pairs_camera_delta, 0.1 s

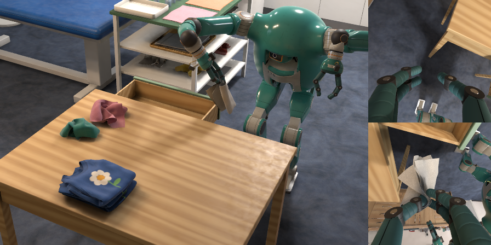R 156 -178 2216, 59 72 37, 18 -56 81, 0, tips 0 -12 146, 12 2 147, -12 2 147. L 582 -118 2136, -21 96 18, -97 -22 4, 30, tips 0 24 145, 12 -23 147, -12 -23 147. Base. Camera 1978, 2 -84 -55

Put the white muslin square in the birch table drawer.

R: position x=+0 y=+0 z=+0 rotation rx=-1.1 ry=+7.6 rz=-1.5 thumb thumb_x=+0 thumb_y=+16 thumb_z=-8 index index_x=+0 index_y=-14 index_z=-7 middle middle_x=+0 middle_y=-13 middle_z=-6 | L: position x=+0 y=+0 z=+0 rotation rx=+0.0 ry=+0.0 rz=-0.1 grip=+1 thumb thumb_x=+0 thumb_y=+1 thumb_z=+0 index index_x=+0 index_y=-1 index_z=+0 middle middle_x=+0 middle_y=+0 middle_z=+0
